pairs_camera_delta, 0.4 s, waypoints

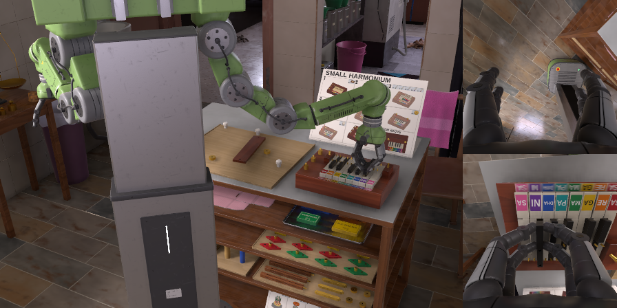R 456 39 1725, 2 90 43, -87 -20 46, 7, tips 19 -11 146, 18 11 146, -18 11 146, -18 -12 146. L -624 -121 1847, 3 89 45, 99 -10 13, 126, tips 18 74 147, 18 -74 147, -18 -74 147, -18 74 147. Base. Camera 1715, -4 -89 -45

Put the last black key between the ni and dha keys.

R: position x=+1 y=+6 z=+4 grip=-7 thumb thumb_x=+0 thumb_y=+12 thumb_z=-6 index index_x=+0 index_y=-18 index_z=-9 middle middle_x=+0 middle_y=-17 middle_z=-8 ring ring_x=+0 ring_y=+17 ring_z=-8 | L: position x=+0 y=+0 z=+0 | base forward=+0 left=+0 turn_left=+0.0
